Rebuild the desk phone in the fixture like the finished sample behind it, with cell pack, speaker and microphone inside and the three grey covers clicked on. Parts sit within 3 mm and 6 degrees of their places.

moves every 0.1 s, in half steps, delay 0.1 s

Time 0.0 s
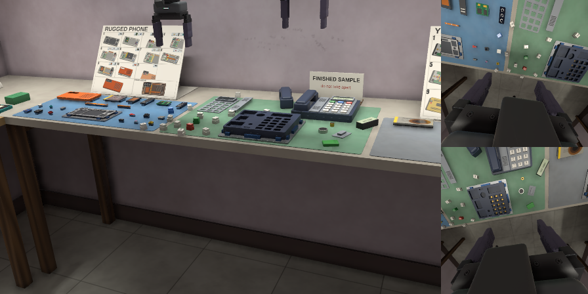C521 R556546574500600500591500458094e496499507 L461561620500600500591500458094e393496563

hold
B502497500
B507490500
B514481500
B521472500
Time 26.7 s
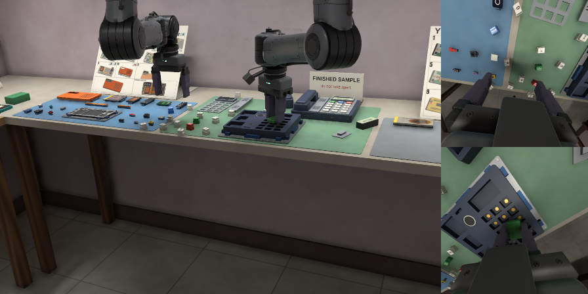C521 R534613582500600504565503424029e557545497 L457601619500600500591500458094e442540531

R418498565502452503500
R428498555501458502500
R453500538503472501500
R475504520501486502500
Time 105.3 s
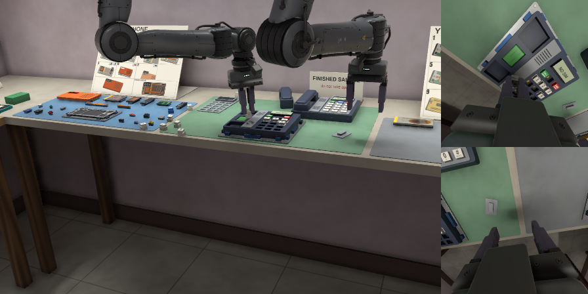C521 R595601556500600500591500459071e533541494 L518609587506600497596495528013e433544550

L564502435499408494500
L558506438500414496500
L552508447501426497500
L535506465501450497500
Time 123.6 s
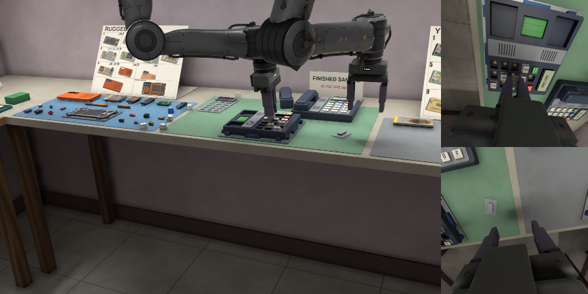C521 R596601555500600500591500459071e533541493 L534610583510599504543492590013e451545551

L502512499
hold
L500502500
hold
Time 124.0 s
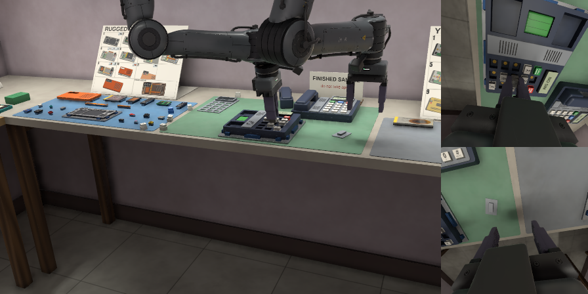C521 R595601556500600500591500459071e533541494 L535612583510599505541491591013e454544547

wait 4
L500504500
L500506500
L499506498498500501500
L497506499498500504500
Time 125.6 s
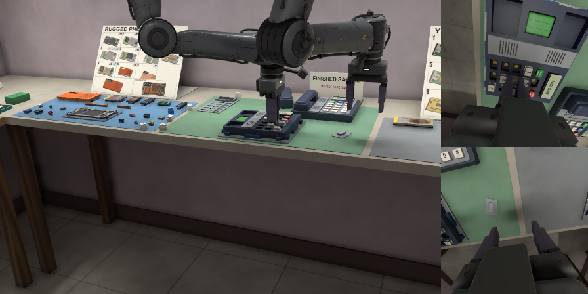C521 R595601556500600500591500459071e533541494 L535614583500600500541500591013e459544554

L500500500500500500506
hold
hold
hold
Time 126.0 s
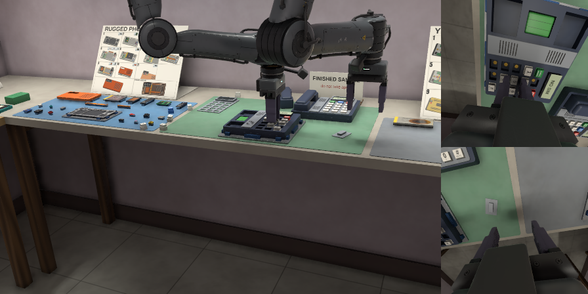C521 R595601556500600500591500459071e533541494 L535614583500600500541500591019e459544554

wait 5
L498498501
L490492504
L484488505
L488494503500502500500e474504516
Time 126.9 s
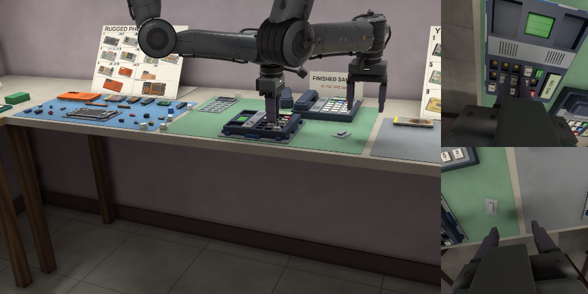C521 R595601556500600500591500459071e533541494 L534613584500600500541500591019e457545556

L497498499e473504514
Le477504512
Le477502509
Le481502507
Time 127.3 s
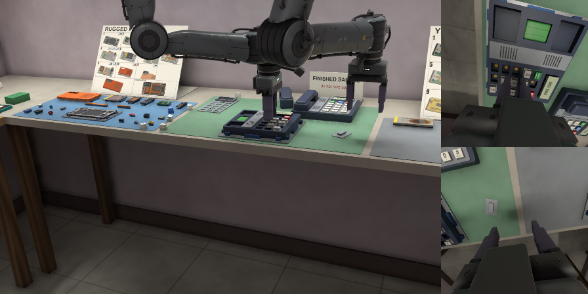C521 R595601556500600500591500459071e533541494 L533613584500600500542500591019e452546558

Le482502504
hold
L494500501500500500507e482500502
L465496508500502500500e455500499
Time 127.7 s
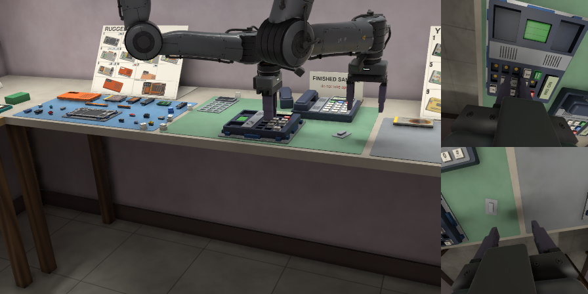C521 R595601556500600500591500459071e533541494 L533613584500600500542500591019e448546560

L426492517500506500500
L401494523500508500500
L394498525500508500500
L394500525500508500500
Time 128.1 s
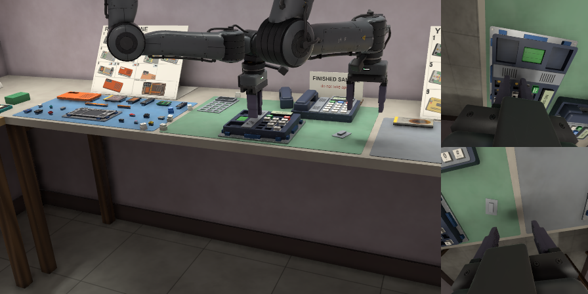C521 R595601556500600500591500459071e533541494 L519611587500600500546500589026e435545558

L392500526500508500500
L390500527500508500500
L391502525500508500500
L394504525500508500500
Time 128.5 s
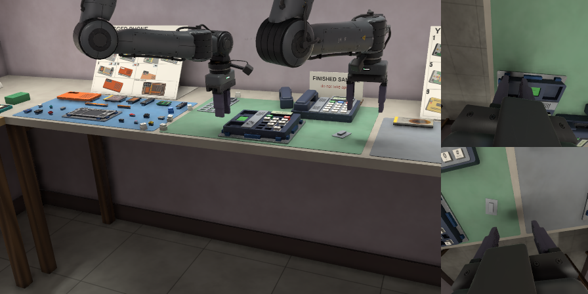C521 R595601556500600500591500459071e533541494 L494611593500600500551500586026e420540544

L393508528501508502500
L391512529501508502500
L391514529501508502500
L400516524501508502500e560492456
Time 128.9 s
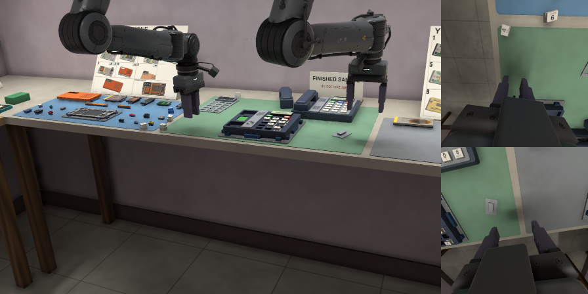C521 R595601556500600500591500459071e533541494 L467613599500600500557500582026e427534521

L410514522500508500500e559498478
L437508515e542502493
L466504509e521502499
L486504504501500502500e505502501
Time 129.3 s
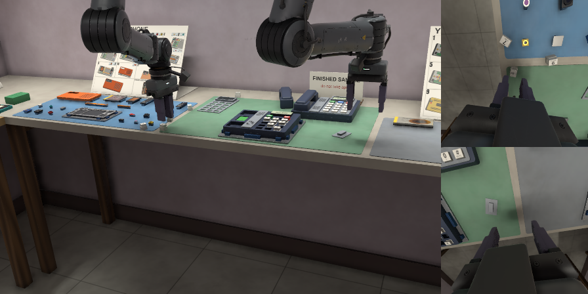C521 R595601556500600500591500459071e533541494 L450616603501600500561500579026e438534518

hold
hold
hold
hold
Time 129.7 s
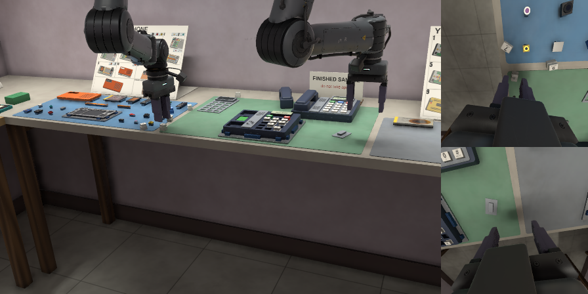C521 R595601556500600500591500459071e533541494 L449616603500600500561500579026e437534518

hold
L501510502500502500500
L499520503500504500500
L500522500500504500500
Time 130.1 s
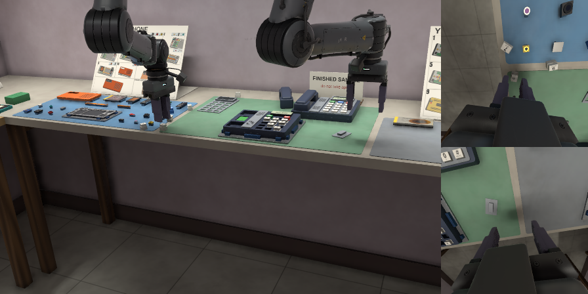C521 R595601556500600500591500459071e533541494 L449617603500600500562500579026e437534518

L500520500
L500512500
hold
hold
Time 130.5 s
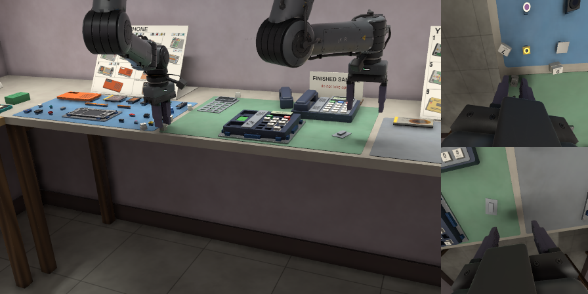C521 R595601556500600500591500459071e533541494 L449621603500600500563500578026e436534519

L500500500500500500483
hold
hold
hold
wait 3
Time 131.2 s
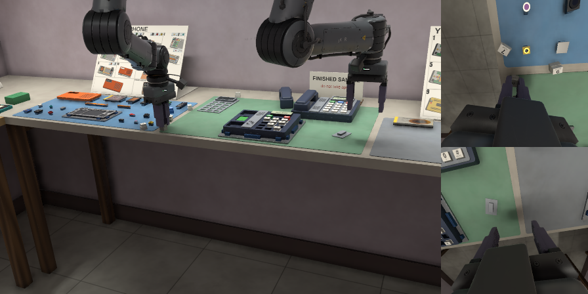C521 R595601556500600500591500459071e533541494 L449621603500600500563500578013e436534519

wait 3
L502490499
L504478500500506500500
L520460495500520500500
L537446491498538501500
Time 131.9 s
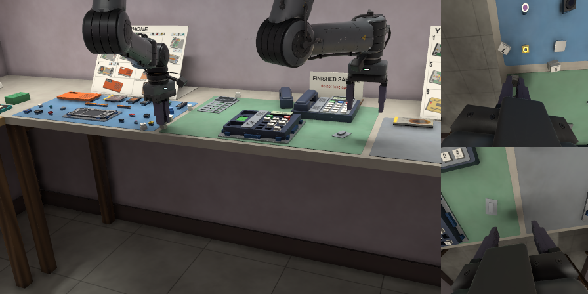C521 R595601556500600500591500459071e533541494 L449618603500600500564500576013e436534519

L558456488499560503500
L576474486501578502500
L580488481501586502500
L585498481501588502500
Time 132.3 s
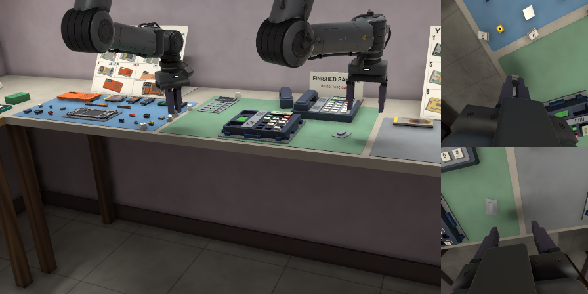C521 R595601556500600500591500459071e533541494 L461609601498600501591501542013e422533522

L586502480501588502500
L586502480501588502500
L586500483501586502500
L586500483500586500500
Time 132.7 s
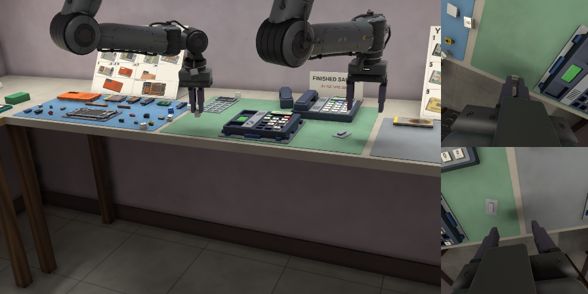C521 R595601556500600500591500459071e533541494 L480609596497600504597504475013e411536541

L587500482502588499500
L587500482503588498500
L584500484504586500500
L585500481502586499500
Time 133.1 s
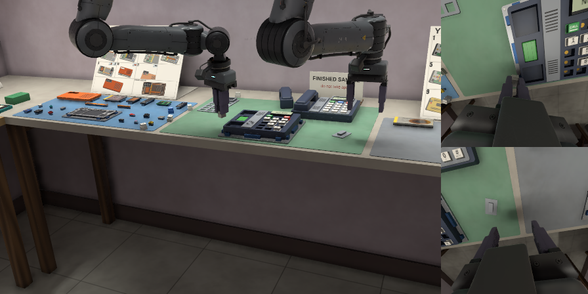C521 R595601556500600500591500459071e533541493 L501609592501600507553506415013e420542560

L586500480502588499500e567516548
L585500481503586498500e567510553
L576500486502580496500e564506547
L566502485501568497500
